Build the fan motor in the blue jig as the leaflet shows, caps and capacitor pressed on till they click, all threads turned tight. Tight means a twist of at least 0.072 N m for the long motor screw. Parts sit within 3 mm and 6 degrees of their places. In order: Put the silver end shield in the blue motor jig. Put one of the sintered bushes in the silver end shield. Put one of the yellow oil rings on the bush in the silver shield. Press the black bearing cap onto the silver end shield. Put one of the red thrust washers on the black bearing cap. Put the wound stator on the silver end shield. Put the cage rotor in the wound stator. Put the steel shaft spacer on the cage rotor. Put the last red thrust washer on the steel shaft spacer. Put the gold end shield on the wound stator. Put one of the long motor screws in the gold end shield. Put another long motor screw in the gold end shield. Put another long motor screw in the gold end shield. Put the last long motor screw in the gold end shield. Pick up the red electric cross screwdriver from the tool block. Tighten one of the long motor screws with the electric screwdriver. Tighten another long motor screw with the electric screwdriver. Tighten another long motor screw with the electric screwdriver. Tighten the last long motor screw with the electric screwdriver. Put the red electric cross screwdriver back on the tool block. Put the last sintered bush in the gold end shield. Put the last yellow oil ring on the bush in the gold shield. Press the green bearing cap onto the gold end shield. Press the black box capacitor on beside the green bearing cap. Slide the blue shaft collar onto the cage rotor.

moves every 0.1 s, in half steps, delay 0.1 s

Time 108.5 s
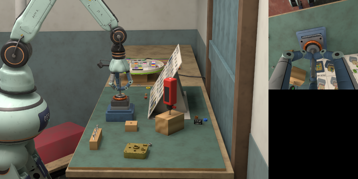C517 R482636700500600500568500573002t500491632i507504632m492505632e425508693

R500508500
R500510500
R500510500
R500508500i481490481m519486480
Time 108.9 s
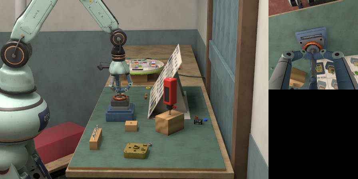C517 R482639700500600500568500573002t500491632i507504632m492505632e426509693

R500506500
hold
R500498500
hold
hold
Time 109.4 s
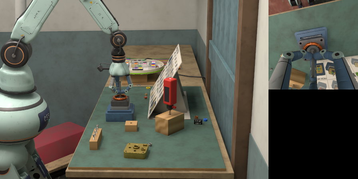C517 R482639700500600500568500573002t500491632i507504632m492505632e427510693

hold
hold
hold
R500500500t500508494i489494491m511492491
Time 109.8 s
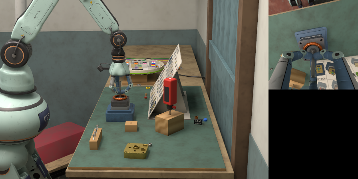C517 R482639700500600500568500573002t500491632i507504632m492505632e427510693

Rt500500501i499500500m501500500
Rt500498500i502501500m498501500
R500498500t500496500i504502500m496502500
R500484500t500489500i509505500m491505500
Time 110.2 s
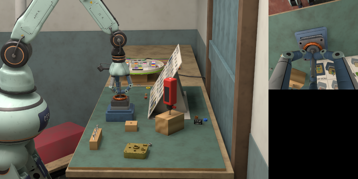C517 R482639700500600500568500573006t500489633i509505632m490506633e427510693

R500466500t500486500i511506500m489506499
R498448500t500491500i508505501m492504500
R498438498t500497500m497502500
R503440492500502500500t500501500
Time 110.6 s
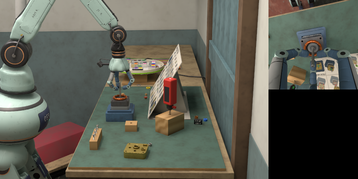C517 R482631700500600500568500573028t500477633i518511632m481511632e420505693

R508448481500506500500
R518474451500514500500
R531498424500520500500
R538518407500522500500
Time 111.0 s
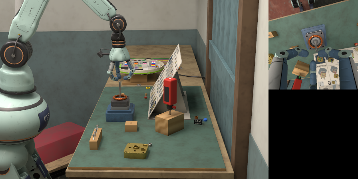C517 R484622692500600500574500568028t500478633i519511633m481511633e418504689

R541526399500524500500
R539532399500526500500
R537536401498526500500
R539540399498526500500
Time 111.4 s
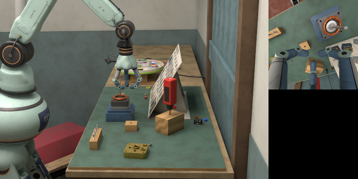C517 R493628671500600501585500553028t500478633i519511633m481511633e428511680

R538542403498524500500
R536544403498524498500
R536544403498524498500
R538546405500526498500
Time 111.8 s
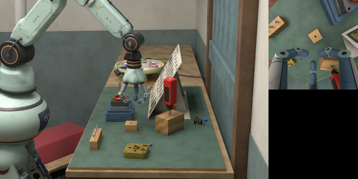C517 R501637649500600500593500536028t500478633i519511633m481511633e438522669

R538550407500526500500
R536554409498524500500
R533556415498524498500
R528552430498522498500
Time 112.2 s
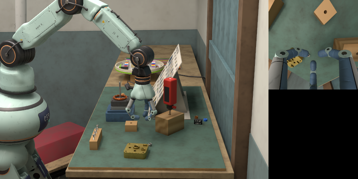C517 R509649629499600501598501518028t500478633i519511633m481511633e446537657

R521548446498516498500
R513538467498512498500
R507526485
R502512496500502500500
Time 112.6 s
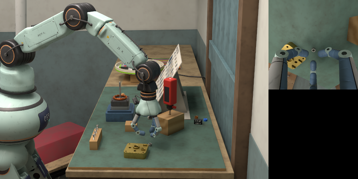C517 R513658619500600500600500506028t500478633i519511633m481511633e449547652

R500504500500502500500
hold
hold
hold
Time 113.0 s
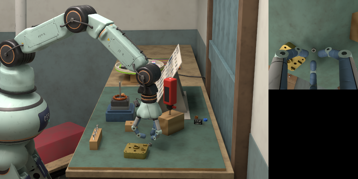C517 R513659619500600500600500505028t500478633i519511633m481511633e449547652

R500510502
R502520502
R502532502
R502536502
R502530502
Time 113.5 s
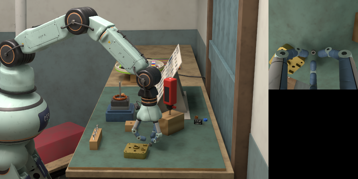C517 R514664619500600500600500505028t500478633i519511633m481511633e451551651

R500518500
R500508500
hold
hold
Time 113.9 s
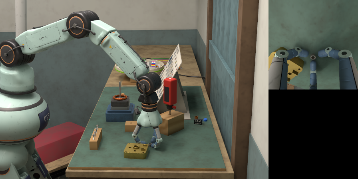C517 R514668619500600500600500505028t500478633i519511633m481511633e452553651

hold
Rt500505500i496497500m504497500
hold
Rt500505500i495497500m504497500
Rt500504500i495497500m505498500
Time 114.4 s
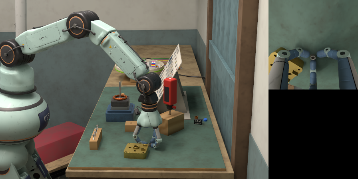C517 R514668619500600500600500505019t500482633i516509633m485508633e452553651

Rt500504500i495497500m505498500
Rt500504500i495497500m505498500
Rt500504500i495497500m504497500
Rt500500499i498499499m501499499
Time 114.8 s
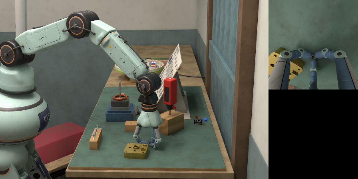C517 R514668619500600500600500505011t500486633i511506634m489507633e452553651

Rt500502497i496498496m504498496
Rt500503497i494497495m506497495
R500494502500498500500m505497496
R498480506500496500500i495497496
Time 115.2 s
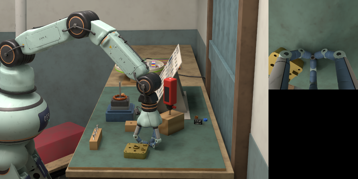C517 R514667619500600500600500506010t500486632i511506632m489506632e451552651

R490464525500492500500
R479450552500486500500
R472444572500482500500i496497497m504498498
R467442582500480502500
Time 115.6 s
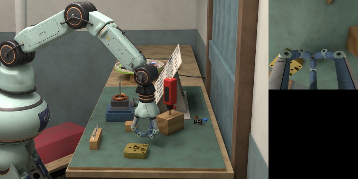C517 R510657629501600500599499516009t500486632i510506632m489506632e448540658

R467446583500478502500
R466446587500478502500
R466450587502478502500
R466450587502478502500
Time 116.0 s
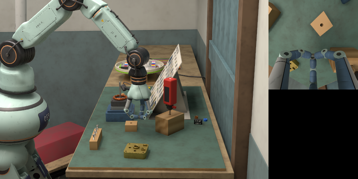C517 R502646648500600499595500532009t500486632i510506632m489506632e441525669

R464450587502478500500
R464450587500478500500
R464452589500478502500
R466454589502480502500
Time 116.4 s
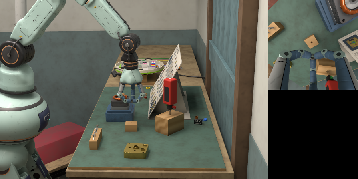C517 R495635667501600499588500547009t500486632i510506632m489506632e431513679

R466456587502480502500
R464456589502478502500
R466458587502480502500i497496498
R469464582502482500500
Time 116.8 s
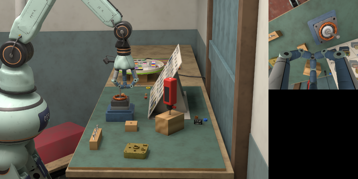C517 R487625686500600500580500560009t500486632i510506632m489506632e421506688

R474472570502484500500
R477482554500486502500
R485496537500490502500
R494508520
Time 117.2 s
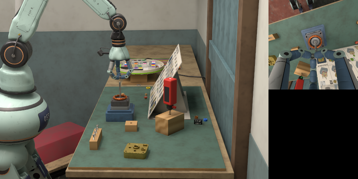C517 R482621699500600499573501568009t500486632i511505632m490506632e415503692

R499512506
R500508502502500500500
R500502500
hold
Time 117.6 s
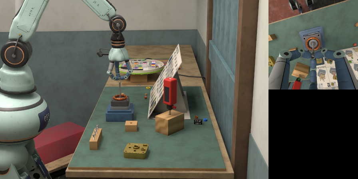C517 R482623700500600500573500568009t500486632i511505633m490506632e416503692

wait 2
R500502500
R500504500
R502506502
R502506502
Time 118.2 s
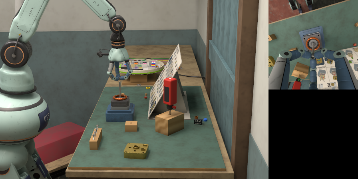C517 R482624700500600500573500568009t500486632i511505633m490506632e417504692

R502508500t500504497i496497496m502497498
R500510500
R500510500
R500510500
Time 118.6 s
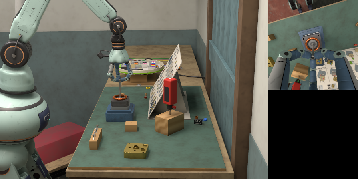C517 R482625700499600500573500568009t500486632i511505632m489506632e418504692

R500510500
hold
hold
hold
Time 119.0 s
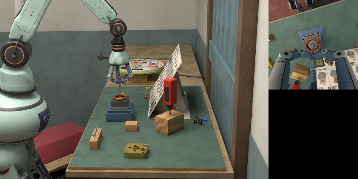C517 R482627700500600500573500568009t500486632i511505632m489506632e419505692

R498512500
R498528498
R500544498
R500552498
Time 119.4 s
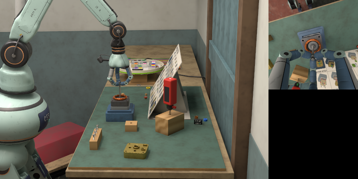C517 R482633699499600500573500568009t500486632i511505632m489506632e422507693

R500548500
R500540500
R500528500
R500518500
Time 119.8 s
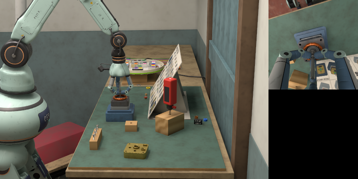C517 R482641699499600500573500568009t500486632i511505632m489506632e428511693

hold
R500502500i497497498m504498498
hold
hold
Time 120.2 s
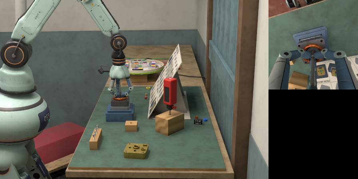C517 R482642699500600500573500568009t500486632i511505632m490506632e429511693

Rt500502499i498498499m502499499
Rt500499500i499500500m500499500
Rt500498500i502501500m498501500
R500498500t500496500i503502499m496502500
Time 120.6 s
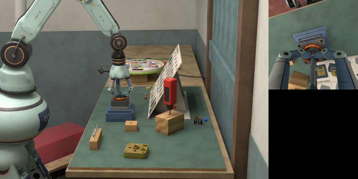C517 R482642699500600500573500568012t500485632i512506633m489506632e429511693

R500486500t500493500i508504499m492505500
R498474506500502500500i507504500
R489472531500510500500
R481476559500518500500t500499500i502502501
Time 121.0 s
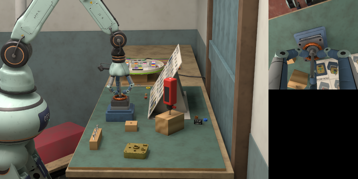C517 R481638702500600500575500566027t500478632i518510632m482511632e425509694

R483482583500522500500
R490490595500526500500
R506498601500528500500
R519502602502528500500
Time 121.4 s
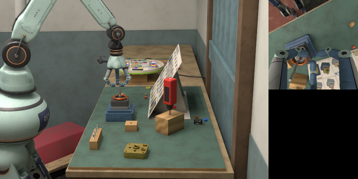C517 R479635719500600499585500553028t500478632i519511632m481511632e423508700

R534508597502528500500
R545512590502528500500
R557518585502528500500
R563522580502528498500
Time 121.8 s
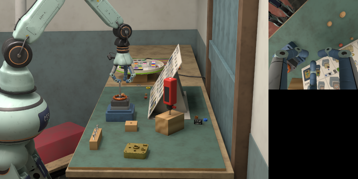C517 R488638742499600499595501531028t500478632i519511632m481511632e431517712

R568526572500528498500
R571530566500528500500
R571540558502528498500
R568546550502526498500
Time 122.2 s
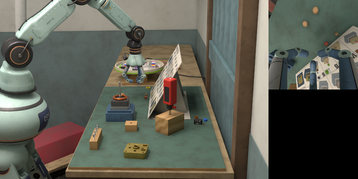C517 R503645757499600499599501510028t500478632i519511632m481511632e442532722

R553550537502522498500
R534548523500516498500
R517538511500512498500
R506526504
